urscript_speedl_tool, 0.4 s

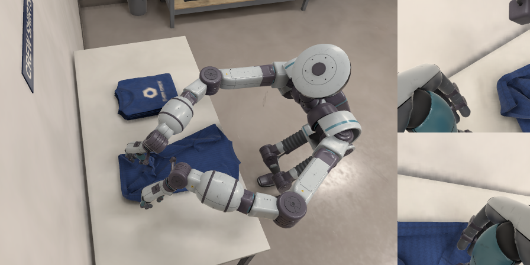R -230 1443 823, 1 100 0, -91 1 42, 23, tips 21 36 153, 30 79 155, 6 80 154. L -120 1374 576, 0 100 1, 94 0 34, 23, tips 22 -37 153, 30 -80 155, 6 -79 154. Base. Camera 1509, 5 82 57, 100 -6 0

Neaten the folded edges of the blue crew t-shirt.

speedl(in_tool([0.003, 0.001, 0.090, 0.00, 0.01, 0.03]), a=5) # right
rq_move(208) # right
set_thumb([0.000, 0.000, 0.000]) # right
set_index([0.000, 0.000, 0.000]) # right
set_middle([0.000, 0.000, 0.000]) # right
speedl(in_tool([-0.008, -0.041, 0.023, 0.01, 0.01, -0.04]), a=5) # left
rq_move(208) # left
set_thumb([-0.001, -0.003, 0.000]) # left
set_index([0.000, 0.003, 0.000]) # left
set_middle([0.000, 0.000, 0.000]) # left
set_base([0.000, 0.000, 0.000])
